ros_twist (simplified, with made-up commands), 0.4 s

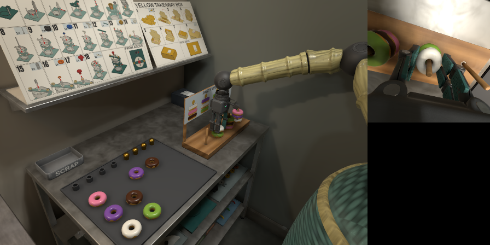R 792 -219 81, -1 0 -100, -37 93 1, 49. Base. Camera 30 417 647, 75 -44 -49, -48 -87 4

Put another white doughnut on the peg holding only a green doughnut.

twist: {linear: {x: -0.001, y: 0.000, z: -0.026}, angular: {x: 0.00, y: 0.00, z: 0.00}}
gripper: {position: 0.048}
cmd_vel: {linear: {x: 0.000, y: 0.000}, angular: {z: 0.000}}
